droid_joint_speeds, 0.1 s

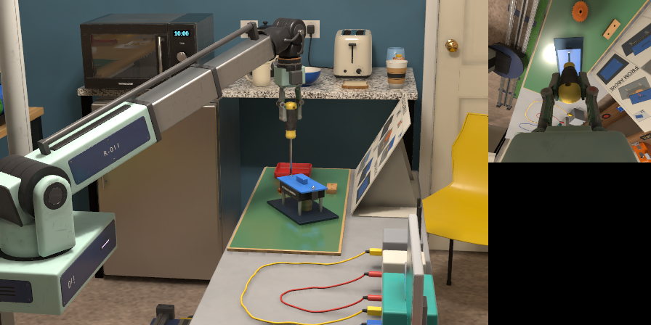R joints -57 106 195 195 0 -105 113, 503 685 271, 1 1 -100, 83 55 1, 32. Torso joints 580. Base. Camera 763 -1479 779, -17 94 -28, 98 17 -2

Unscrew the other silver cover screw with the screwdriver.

[0.00, -0.03, -0.001, -0.001, 0.00, 0.03, -1.04, 1.00, 0.000, 0.000, 0.000, 0.00]
